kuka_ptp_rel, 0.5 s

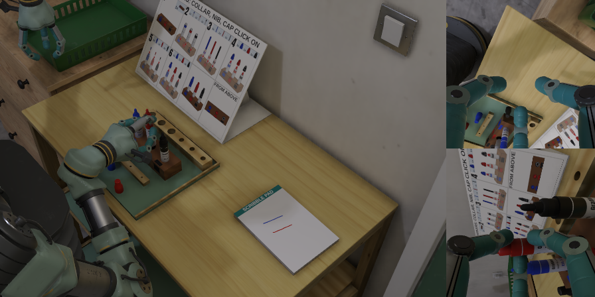R joints 28 6 -64 117 -8 -89 -75, 516 76 136, 95 24 -21, -29 37 -88, 22, tips 0 -18 145, 15 9 146, -19 11 146. L joints 96 69 -84 106 -129 125 53, 436 406 219, 0 0 -100, 51 86 0, 40, tips 0 28 147, 24 -14 146, -24 -14 147. Torso joints 361. Base. Camera -2 -765 1065, 47 51 -72, 74 -67 1

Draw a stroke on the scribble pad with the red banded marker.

R: PTP_REL {A1 -0.67, A2 0.79, A3 -0.89, A4 -1.27, A5 -1.93, A6 1.84, A7 1.26}
R: GRIP(7.7)
L: GRIP(39.6)
